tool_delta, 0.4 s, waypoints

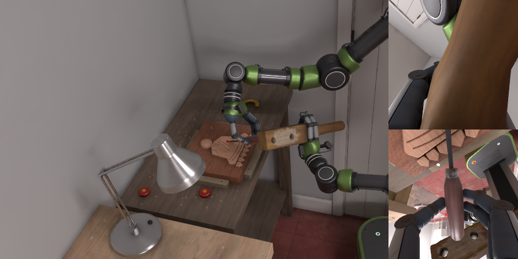R 18 1140 1319, 36 83 -43, 75 1 66, 22, tips 0 -18 144, 12 21 146, -12 21 146. L 209 1082 1338, -4 -72 69, -45 64 63, 0, tips 0 1 142, 12 -2 144, -12 -8 142. Base. Camera 1275, -10 63 77, 99 16 0

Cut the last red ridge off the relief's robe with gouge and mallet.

R502500500500500500485t500525488i500480492m500480492 L501484500498500516500t500482488i500516492m500506498 B500500500
